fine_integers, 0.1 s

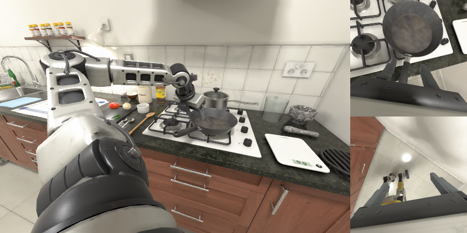R 388 -308 285, 0 0 -100, 0 -100 0, 110. L 389 501 169, 49 18 -85, 34 -94 0, 61. Camera 81 82 424, 40 79 -46, 89 -45 0
38843,-30844,28466,-31415,-12,-3,11000,38944,50105,16888,-28943,-5118,-8137,6064

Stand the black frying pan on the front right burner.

38850,-30838,28474,-31415,-12,-5,11000,38184,49895,20192,-28981,-5107,-8067,6064
